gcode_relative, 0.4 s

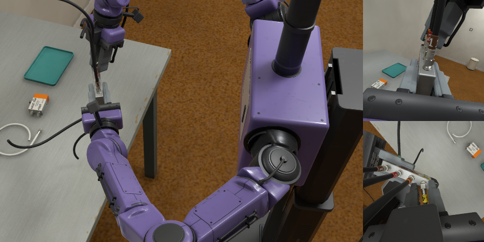R 511 -45 1155, 20 21 -96, 78 -63 2, 20. L 505 4 1109, 31 -95 0, -95 -31 0, 24. Camera 231 833 2049, 4 -63 -78, -99 -11 4

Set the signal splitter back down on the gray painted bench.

T1 G91 G1 X7.2 Y-1.7 Z-0.4 A0.0 B0.7 C37.4 S17.5
T2 G91 G1 X0.0 Y0.0 Z0.0 A0.0 B0.0 C0.0 S0.4
